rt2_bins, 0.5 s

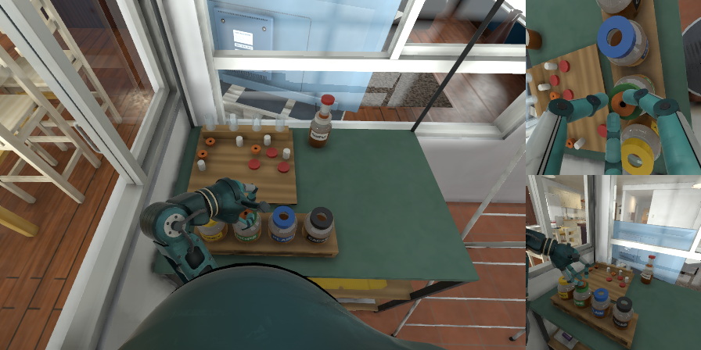R 401 -11 194, 27 -38 -88, -53 71 -47, 25, tips 0 -16 153, 20 11 155, -20 11 155. Base. Head -8 55. Camera 101 -10 760, 57 -8 -82, -14 -99 0

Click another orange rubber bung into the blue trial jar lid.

0 139 133 138 128 128 133 174 128 115 128 138 134 128 118 134 128 128 128 128 128 128
